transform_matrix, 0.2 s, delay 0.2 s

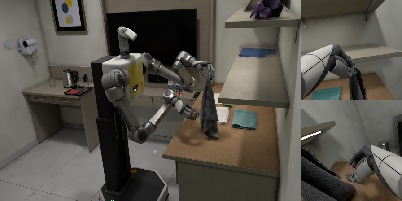R 537 -37 183, 88 11 -46, 16 -98 7, 29, tips 15 28 134, 25 73 135, 6 74 135, -11 75 131. L 601 44 399, 45 -48 -75, -89 -17 -43, 0, tips 17 -39 135, 26 -53 135, 8 -54 137, -11 -51 132. Base. Camera 884 -1544 887, -37 86 -36, 93 37 -7
right matrix: 0.446 0.158 0.881 0.537 0.135 -0.985 0.108 -0.037 0.885 0.070 -0.461 0.183; gripper: 0.029; thumb: 0.015 0.028 0.134; index: 0.025 0.073 0.135; middle: 0.006 0.074 0.135; ring: -0.011 0.075 0.131
left matrix: -0.080 -0.889 0.451 0.601 -0.862 -0.165 -0.480 0.044 0.501 -0.427 -0.753 0.399; gripper: 0.000; thumb: 0.017 -0.039 0.135; index: 0.026 -0.053 0.135; middle: 0.008 -0.054 0.137; ring: -0.011 -0.051 0.132
base: 0.000 0.000 0.000

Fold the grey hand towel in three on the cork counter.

right matrix: 0.397 0.130 0.909 0.540 0.061 -0.991 0.116 -0.022 0.916 0.010 -0.401 0.182; gripper: 0.030; index: 0.025 0.074 0.135; middle: 0.006 0.073 0.135; ring: -0.011 0.074 0.131
left matrix: -0.080 -0.889 0.451 0.601 -0.862 -0.165 -0.479 0.044 0.500 -0.427 -0.754 0.399; thumb: 0.021 -0.075 0.118; index: 0.020 -0.034 0.127; middle: 0.005 -0.041 0.130; ring: -0.011 -0.052 0.131
